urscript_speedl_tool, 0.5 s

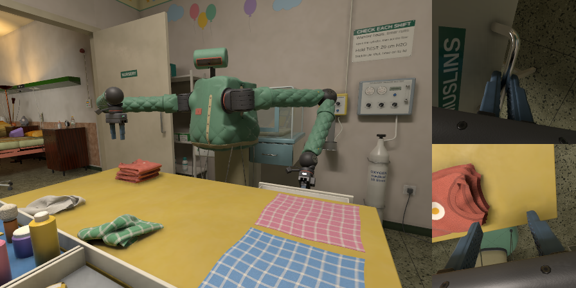R -505 130 1112, 0 100 0, -87 0 50, 59. L 391 423 962, -33 76 -56, 38 65 66, 10. Base. Camera 1143, 0 16 99, 100 2 0

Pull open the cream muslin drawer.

speedl(in_tool([0.000, 0.000, 0.000, 0.00, 0.00, 0.00]), a=5) # right
rq_move(118) # right
speedl(in_tool([0.000, 0.020, -0.017, 0.00, -0.01, 0.00]), a=5) # left
rq_move(255) # left
set_base([0.000, 0.000, 0.000])
